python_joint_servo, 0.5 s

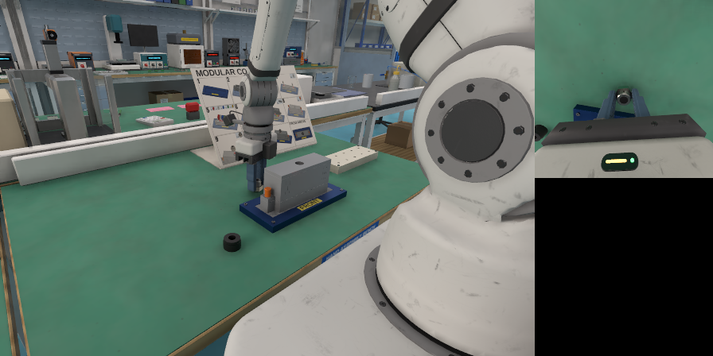R joints 17 43 111 0 25 -35, 535 -149 23, 0 0 -100, 30 -95 0, 28. Torso joints 529. Base. Camera 26 275 346, 67 -61 -42, -66 -75 4
arm.servo_j([0.304, 0.756, 1.937, -0.002, 0.444, -0.610])
arm.gripper.move(0.028)
torso.move(0.529)
base.move(0.000, 0.000, 0.000)

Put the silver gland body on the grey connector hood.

arm.servo_j([0.303, 0.696, 1.944, -0.002, 0.497, -0.610])
arm.gripper.move(0.000)
